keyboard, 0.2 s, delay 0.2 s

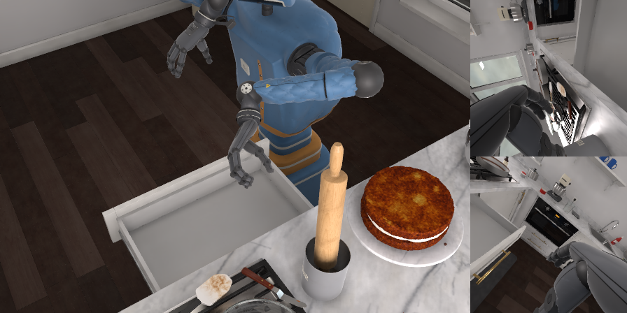R -149 927 1267, -1 100 0, -85 -1 -52, 96, tips 17 -13 122, 29 106 123, 6 107 125, -18 107 121. L 39 959 840, 53 49 -69, 80 -1 61, 56, tips 17 -9 124, 27 -82 125, 6 -82 125, -16 -81 121. Camera 1291, -1 73 69, 100 2 0

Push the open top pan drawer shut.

L> a25 f14 w35 i7 e4 j3 x27 thumb 0 -6 0 index -1 1 0
